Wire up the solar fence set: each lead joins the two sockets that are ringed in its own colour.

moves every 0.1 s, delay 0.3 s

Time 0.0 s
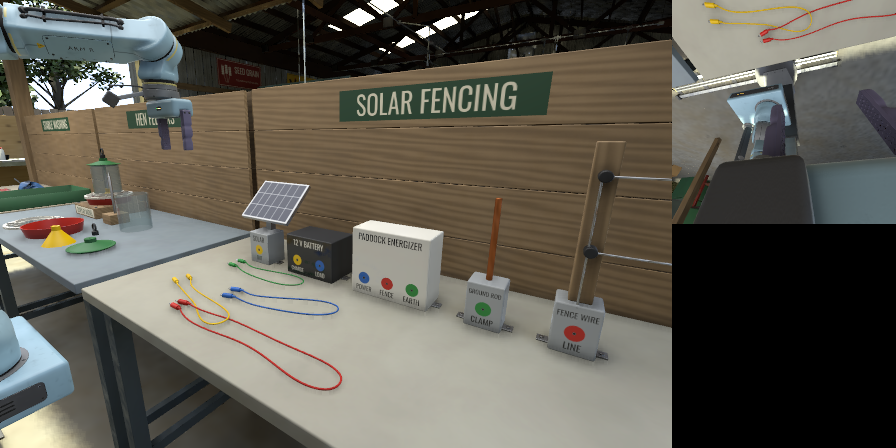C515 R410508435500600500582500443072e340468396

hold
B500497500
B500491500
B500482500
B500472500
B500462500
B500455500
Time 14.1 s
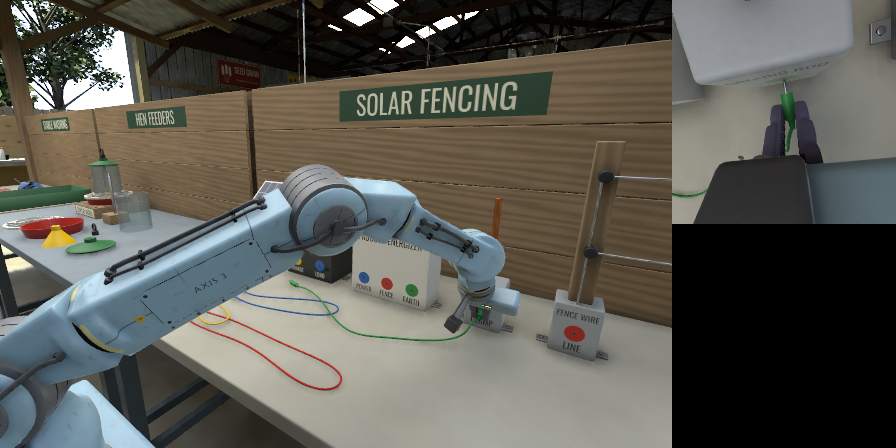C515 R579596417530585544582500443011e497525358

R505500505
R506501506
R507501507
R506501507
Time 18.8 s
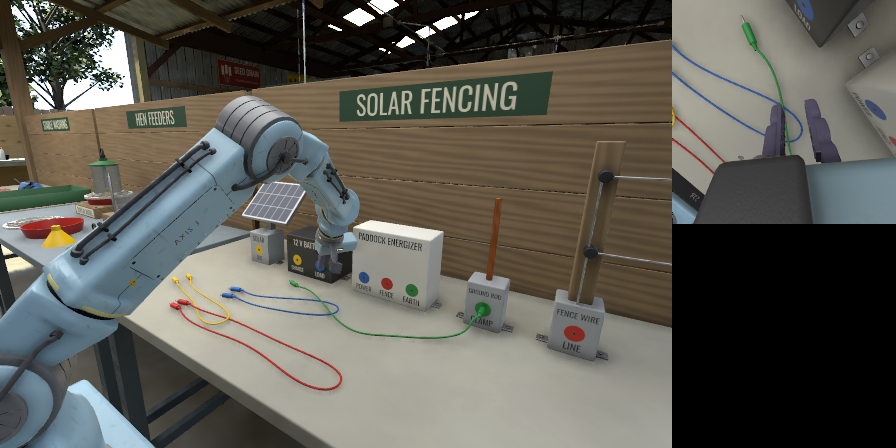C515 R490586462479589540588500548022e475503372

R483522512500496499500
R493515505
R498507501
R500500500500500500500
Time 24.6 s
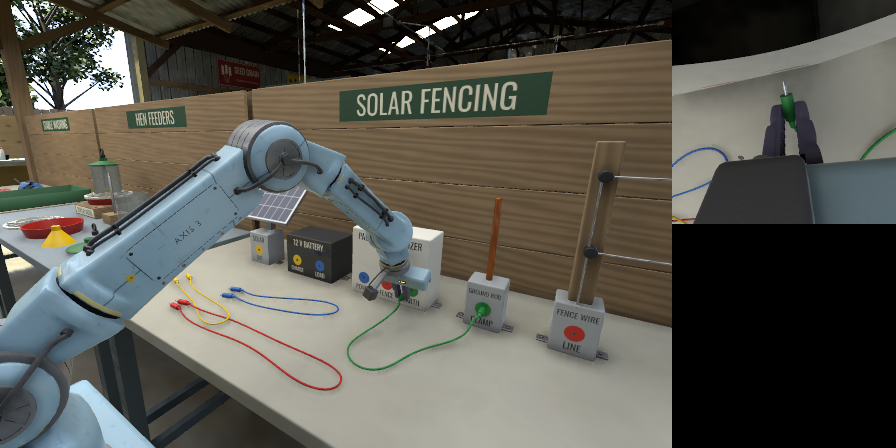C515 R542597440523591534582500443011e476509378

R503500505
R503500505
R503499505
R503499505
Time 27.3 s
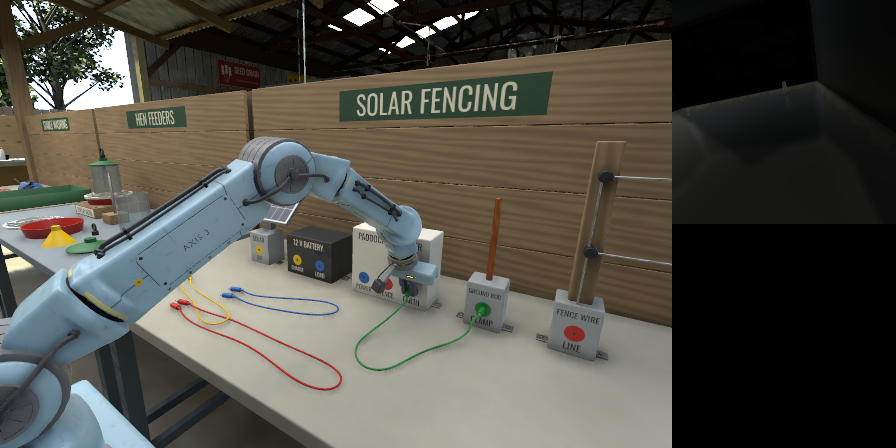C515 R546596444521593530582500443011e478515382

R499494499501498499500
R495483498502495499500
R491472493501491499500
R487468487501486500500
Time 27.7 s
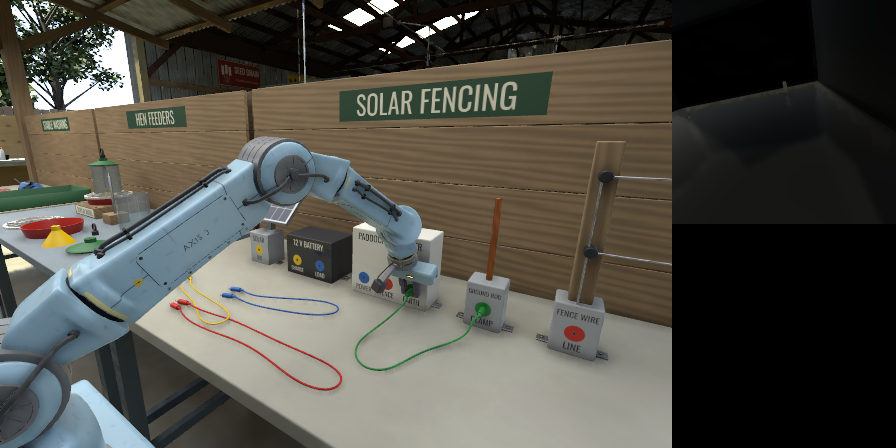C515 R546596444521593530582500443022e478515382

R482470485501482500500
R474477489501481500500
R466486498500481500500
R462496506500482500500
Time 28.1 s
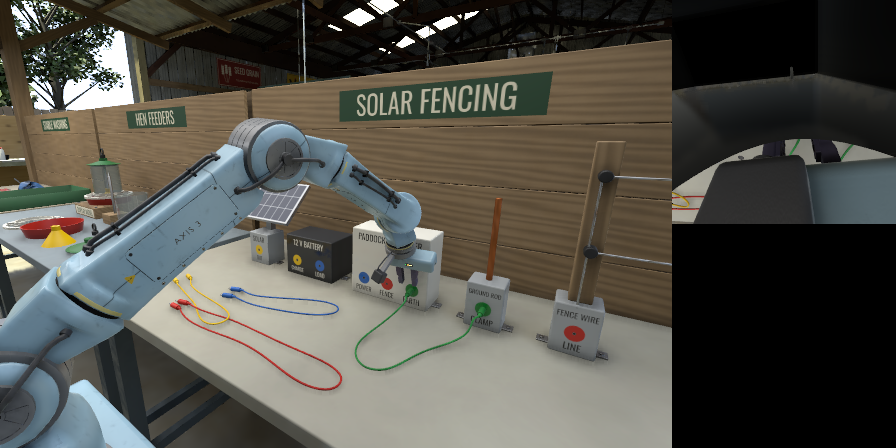C515 R543586441518592534589500454022e477507375

R460502512501482500500
R460503513501481500500
R461503513501482500500
R460504514500482501500
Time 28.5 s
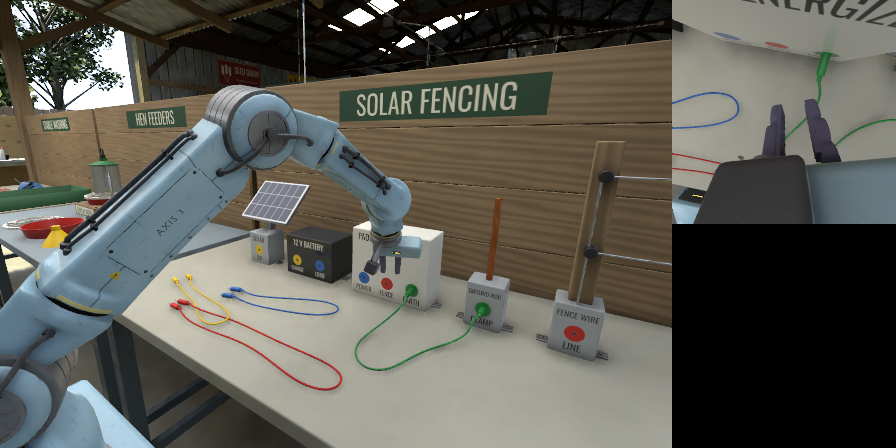C515 R529579439508592539598500481022e473498367

R461503514500482501500
R461502513501481500500
R461503512501482500500
R460503513501482501500
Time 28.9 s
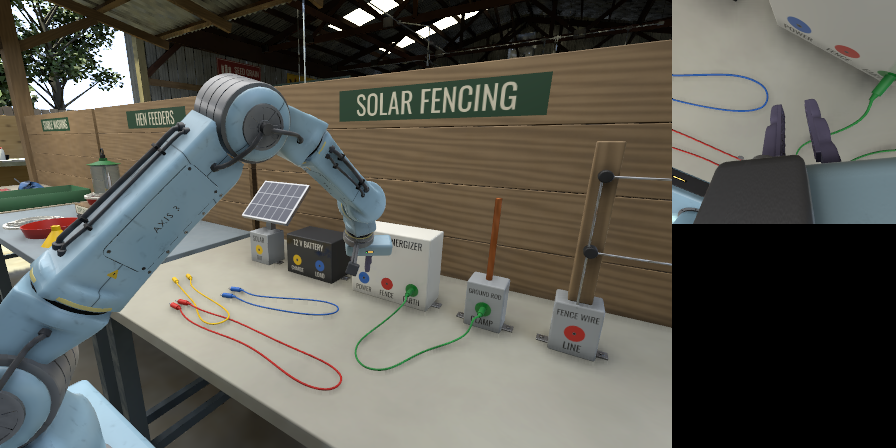C515 R512581444497592540600500508022e471496366

R460503513501481501500
R461503513500481500500
R461503512500482500500
R460503513501482501500
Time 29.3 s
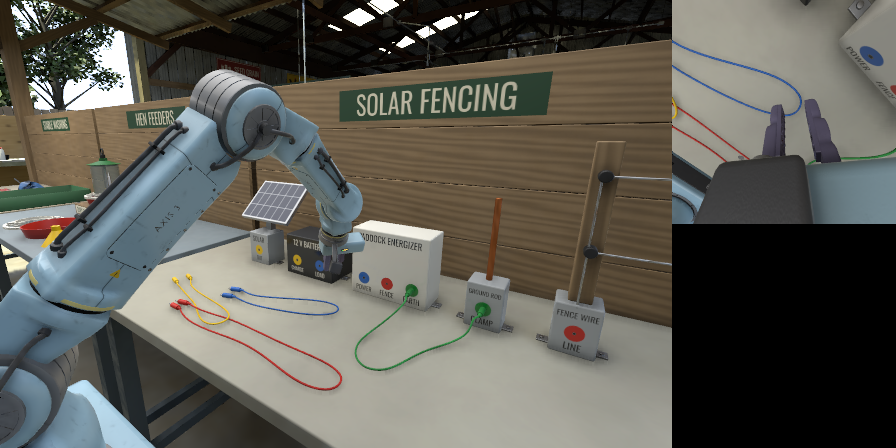C515 R494582450485591539593500536022e470495367

R461503512501482501500
R461503512500482501500
R460504512500482500500
R461504512501482500500
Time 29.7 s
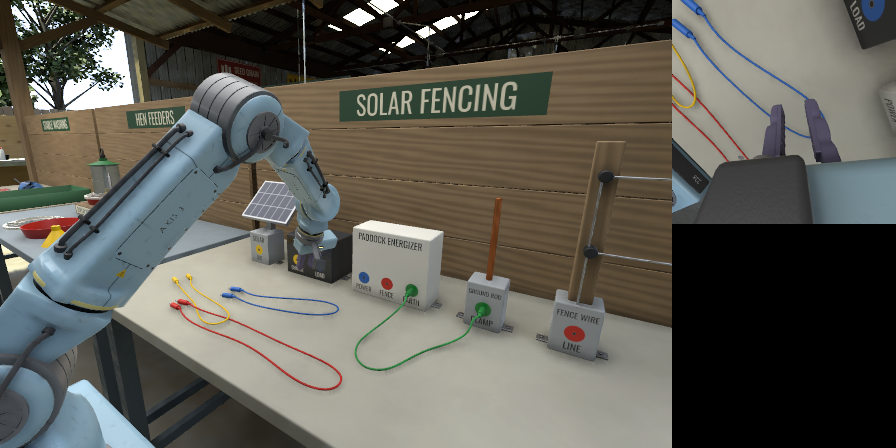C515 R477584455475591534580500561022e468496371

R462504511501482501500
R461505512500482501500
R462508512500482501500
R465513511500482501500
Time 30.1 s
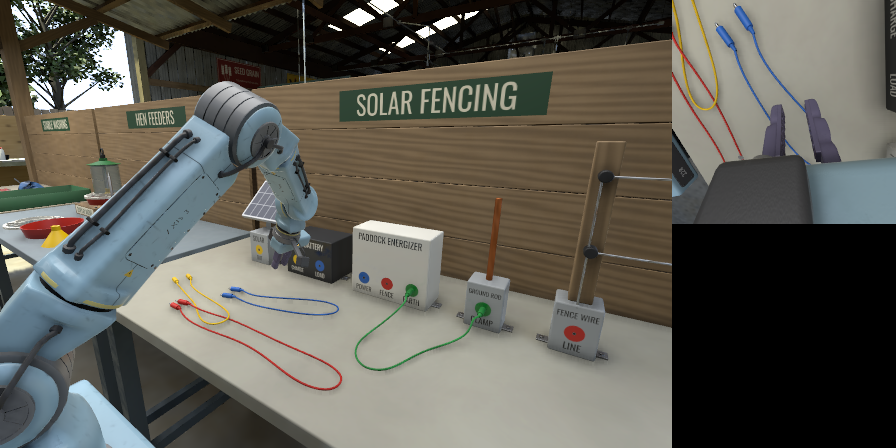C515 R459585460466591526560500580022e467499377

R473518508500486501500
R481522505500493500500
R490517503
R496508501
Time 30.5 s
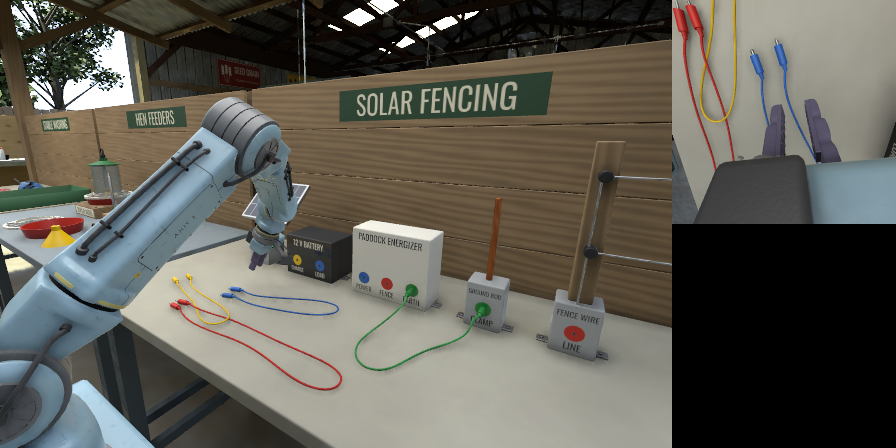C515 R443589464459590515536500593022e465504385

R500502500500500500500
hold
R500500500
R496503501
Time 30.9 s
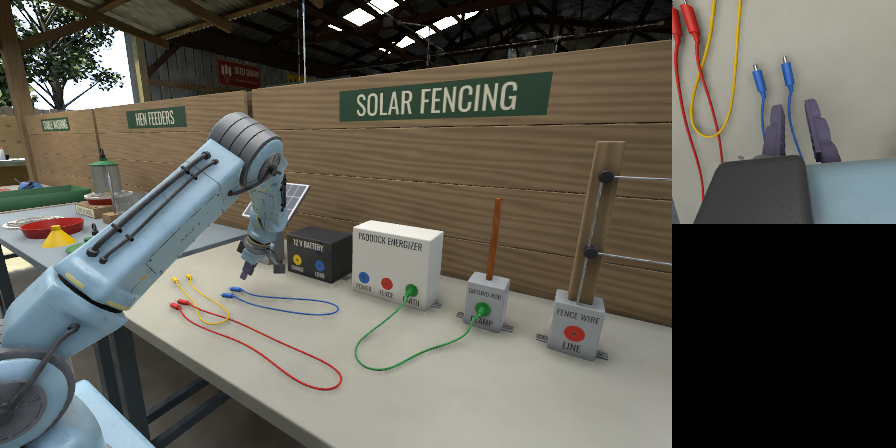C515 R437596466458590513530500595022e465508390

R488509503500499500500
R483516505
R482521505
R487521504
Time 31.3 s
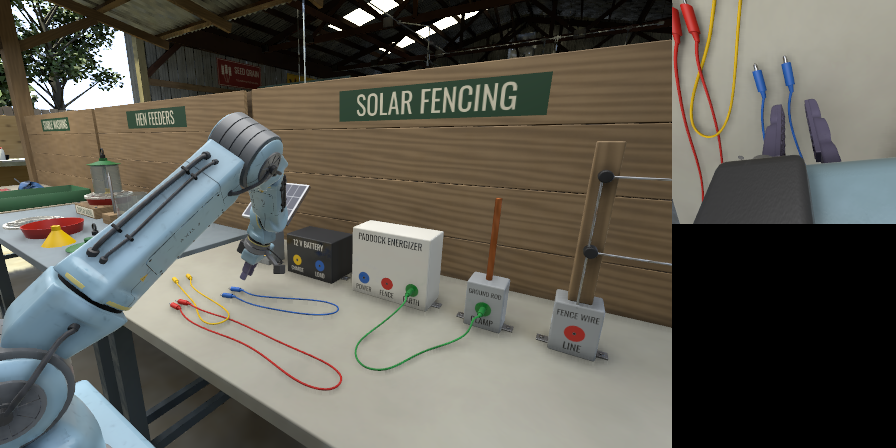C515 R437596466458590513530500596022e465508390

R494518502
R499513500
hold
R500501500500499500500
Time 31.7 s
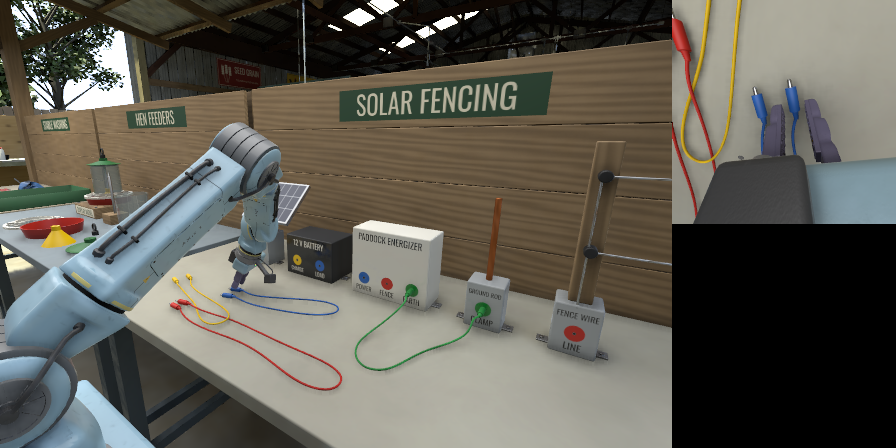C515 R430604468458590512529500596022e463512396

R500501500
hold
R500501500500500500479
hold
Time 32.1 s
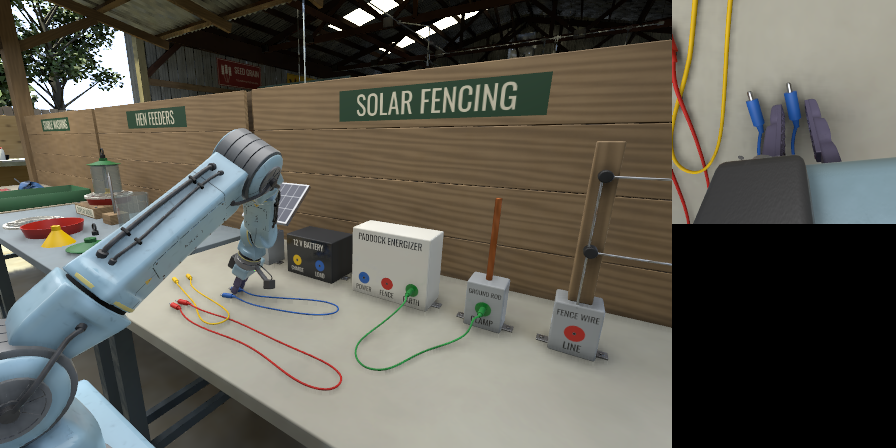C515 R430607468458590512528500596022e463514397

hold
hold
hold
hold
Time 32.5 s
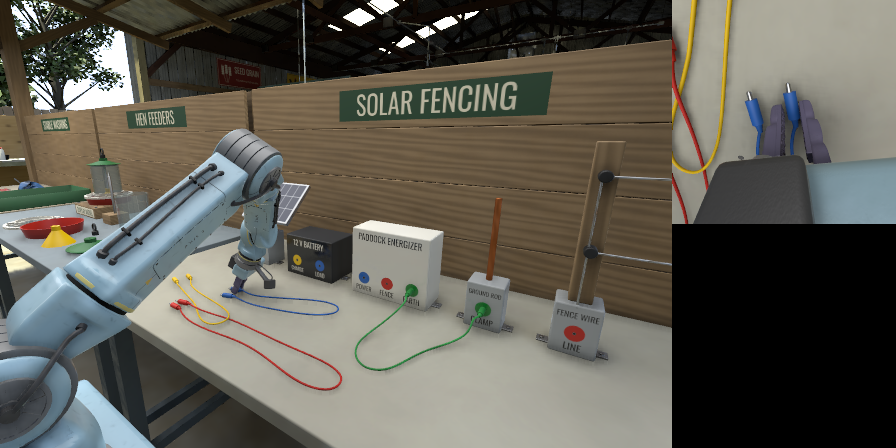C515 R430607468458590513528500596012e463514397

R500495499500502501500
R501484499500505500500
R504474499500509500500
R508470499500514500500
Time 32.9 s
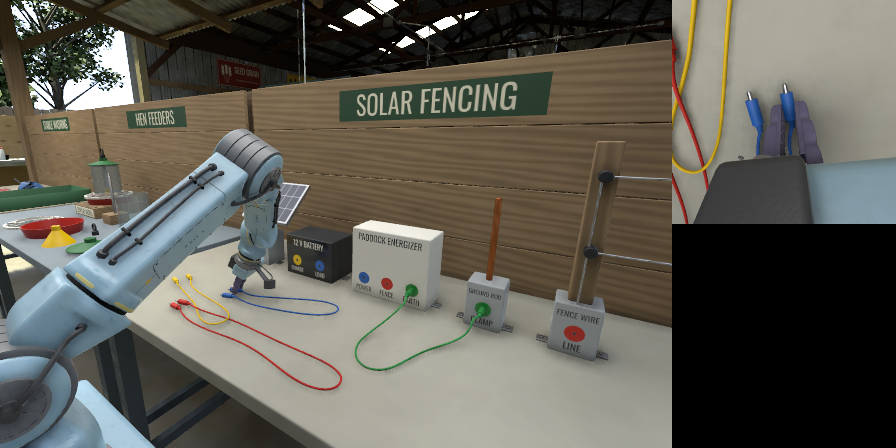C515 R430607468458590513528500596011e463514397

R514472498500517500500
R517473496500519500500
R522477494499519500500
R526483492499518500500
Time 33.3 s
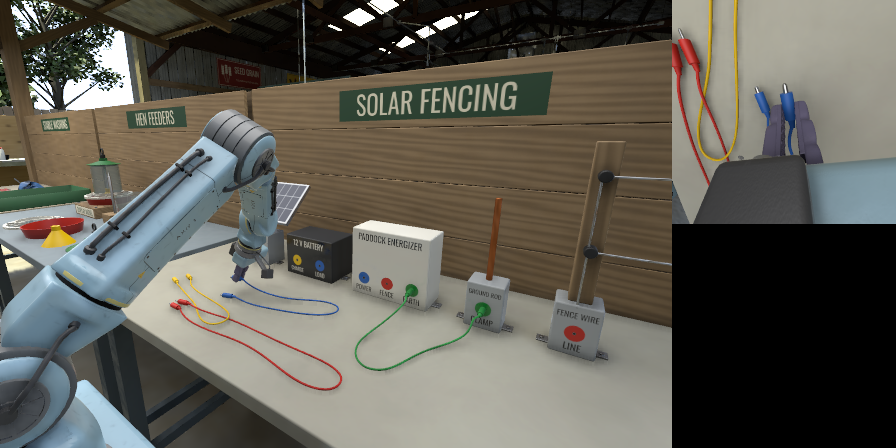C515 R432597467461590520544500590011e461506392

R529489492500518500500
R531492491500518500500
R531495491500518500500
R532496490500518500500
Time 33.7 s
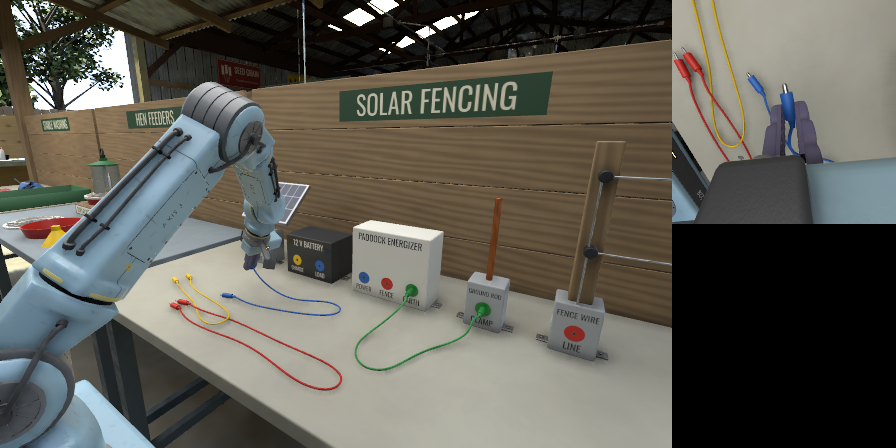C515 R442588465468590529567500574011e459497383

R532498490500518500500
R533499490500519499500
R532499490500519499500
R532499490500519500500
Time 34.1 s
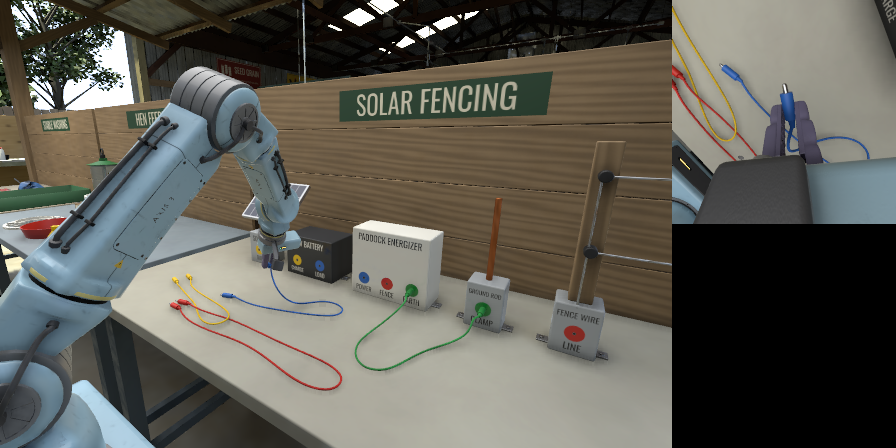C515 R456585461476590537585500553011e459493377

R533500490500519500500
R533501490499518500500
R532500490499518500500
R533499489500518500500
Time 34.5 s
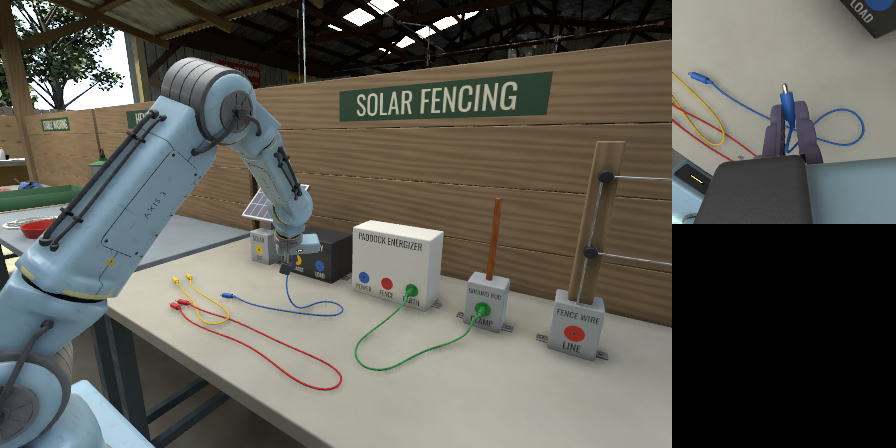C515 R471585457488590542596500527011e459490373

R532499489500518499500
R532499489500519499500
R532499491500519500500
R533499492500519500500
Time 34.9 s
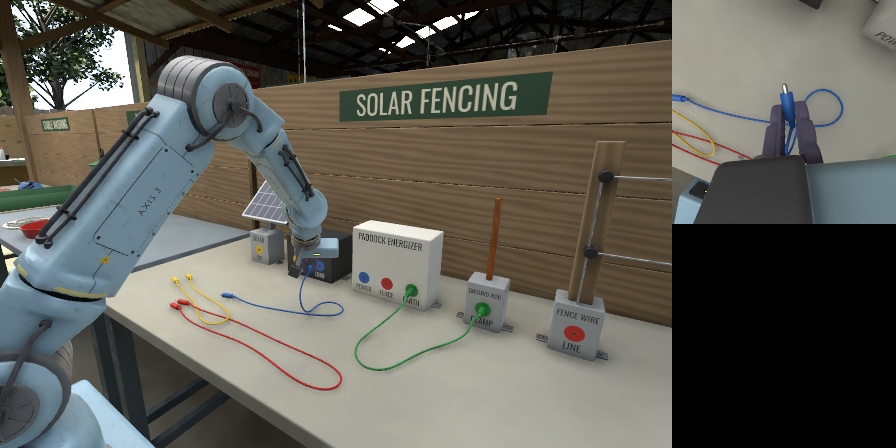C515 R485585452500590544600501499011e458489372

R530505497500518500500
R524514506500518499500
R520520512499518499500
R517522517499518500500
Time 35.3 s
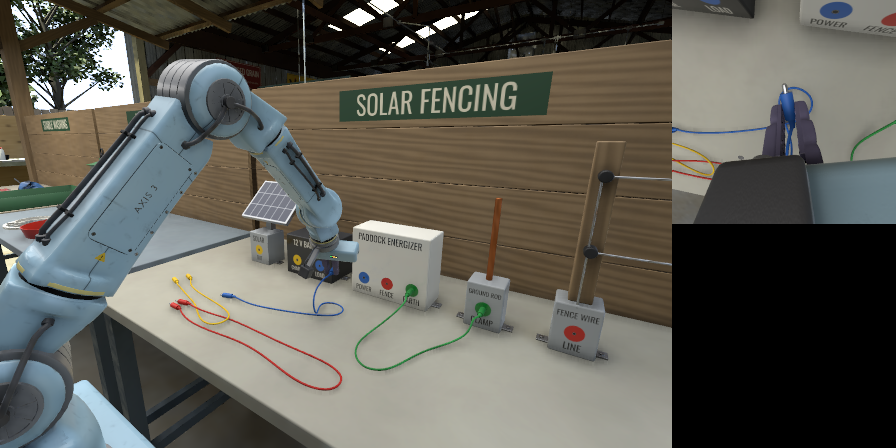C515 R499585449512590542596500471011e457489373

R515520517500514500500
R513518518500508500500
R510512513
R505505506500501499500
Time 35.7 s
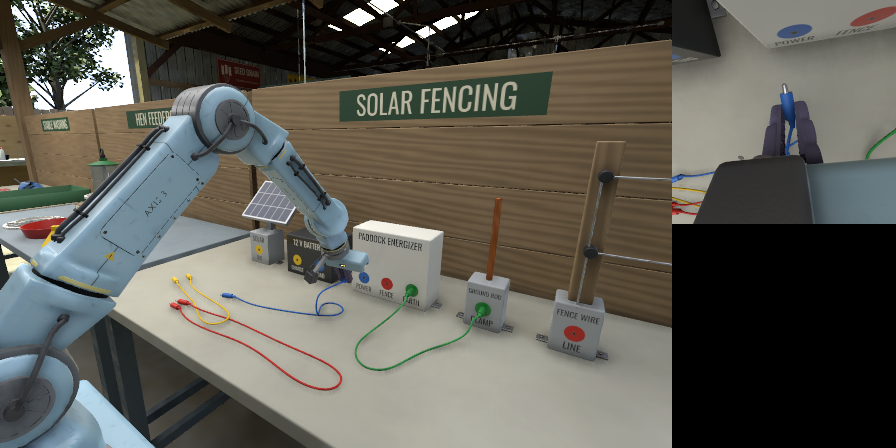C515 R508593455523590537585500447011e455496385

R501501501
hold
hold
hold
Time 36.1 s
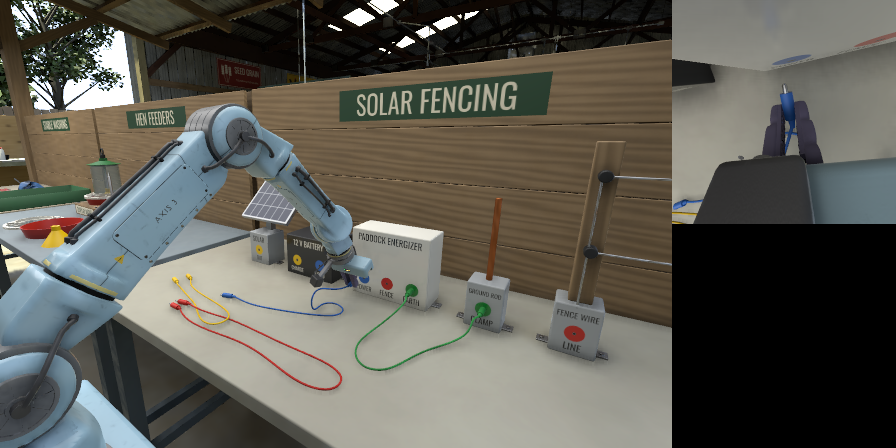C515 R511597459525590536582500443011e456502392

R500500500
R503499500
R505499500
R506499500
R506499501
R506498501
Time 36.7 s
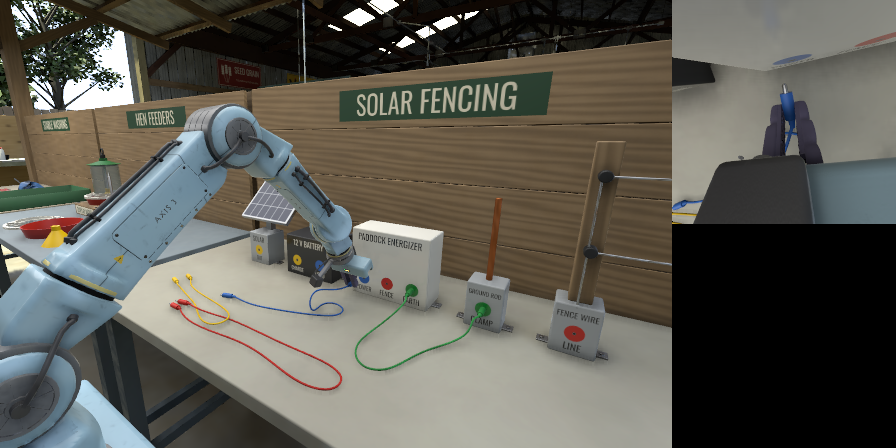C515 R511597459525590536582500443011e456502392

R505499500
R505499502
R504499504
R503500505
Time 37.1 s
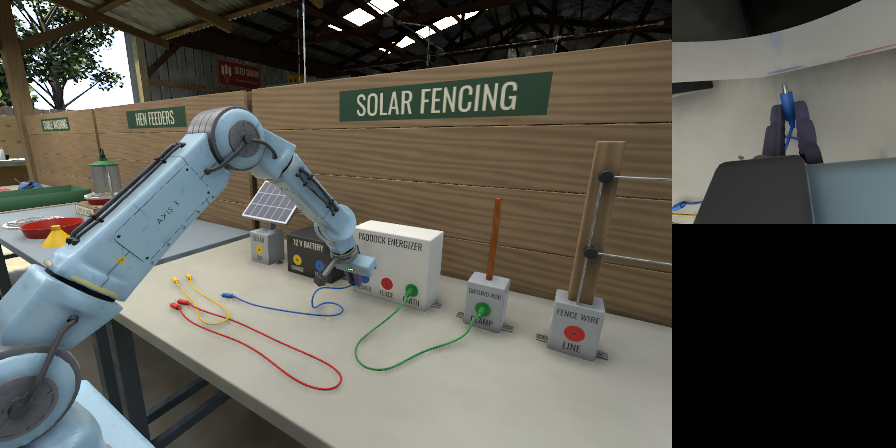C515 R514596460525590536582500443011e457503392

R503500504
R504500505
R504500505
R504501505
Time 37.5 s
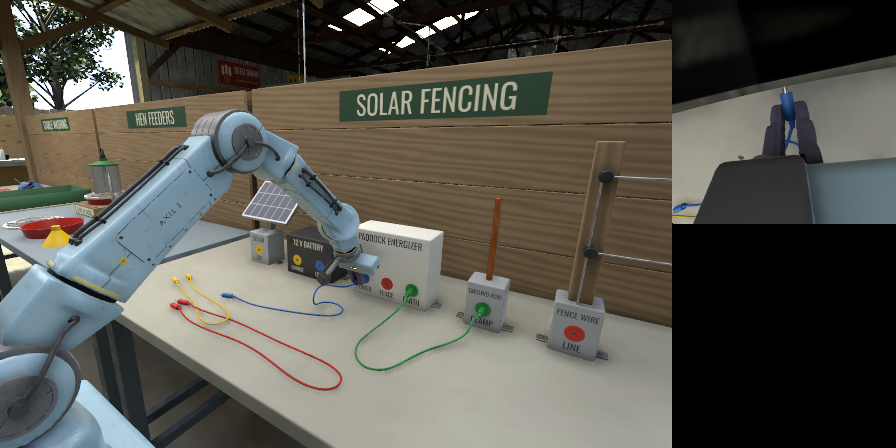C515 R516596461525590536582500443011e458505393

R505501506500499500500
R505501507
R506501508
R506501508
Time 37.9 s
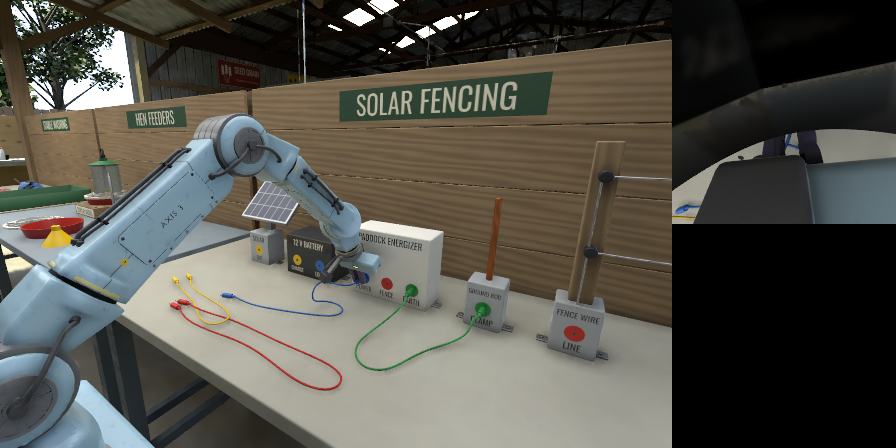C515 R517596462525590535582500443011e458506394

R507501509
R508501511
R508501510
R501501501501500499500
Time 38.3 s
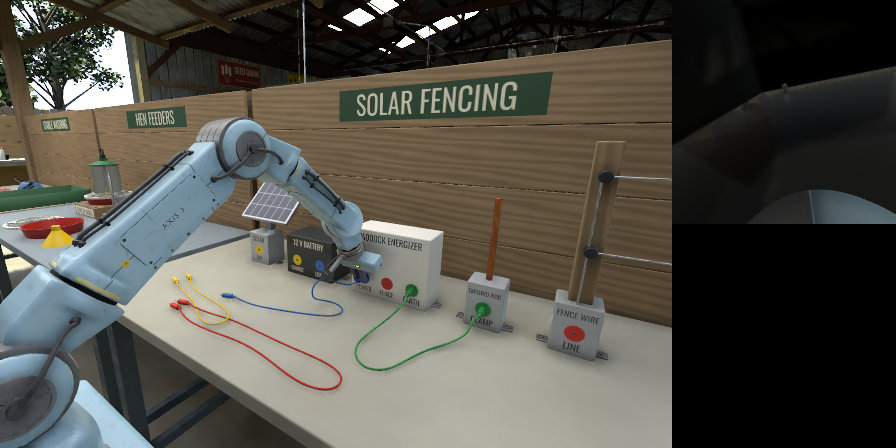C515 R517596463524591535582500443011e459507395

R501501501
hold
hold
hold
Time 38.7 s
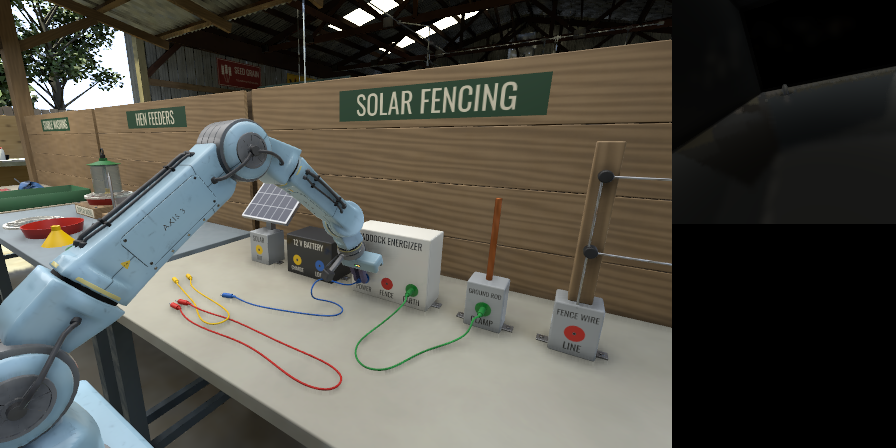C515 R517596464523591534582500443011e459507395

hold
R500500500500500500500
hold
hold
hold
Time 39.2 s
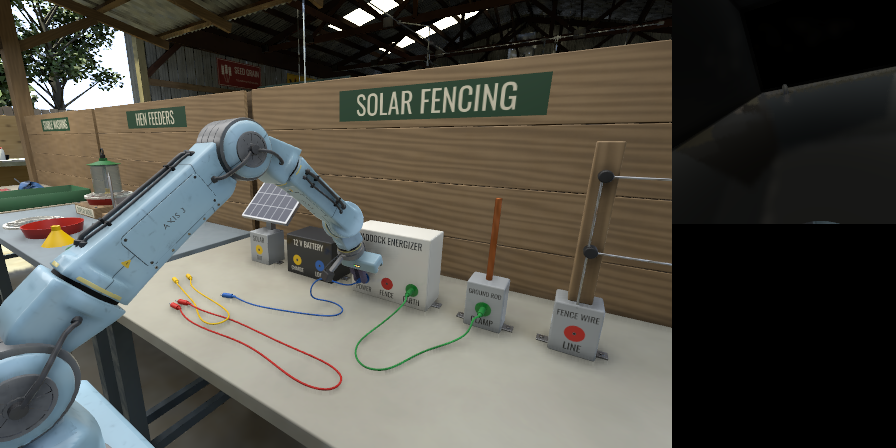C515 R517596464524591534582500443011e459507395

R500500500500500500510
hold
hold
hold
R500499500
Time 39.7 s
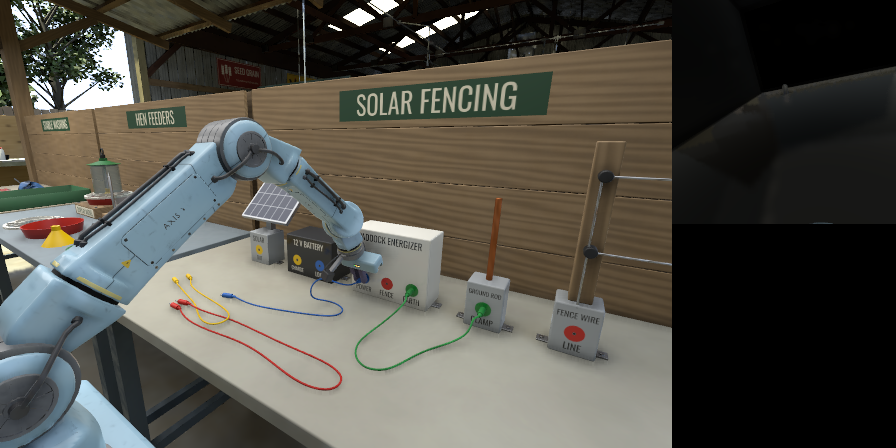C515 R517596464524591534582500443013e459507395

R498491499501497499500
R495481497501493498500
R491475493501489499500
R489474490501484500500
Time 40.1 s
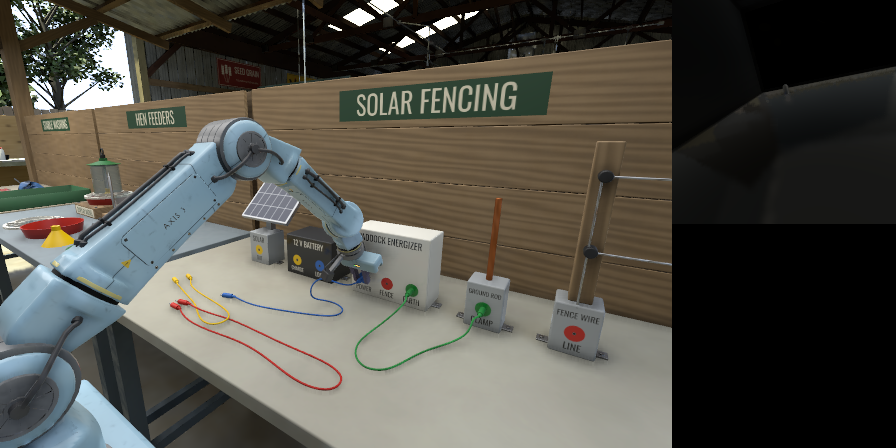C515 R517596464524591534583500444022e459507395

R488476486500482501500
R486478485500482500500
R479484489500481500500
R474491492500481500500
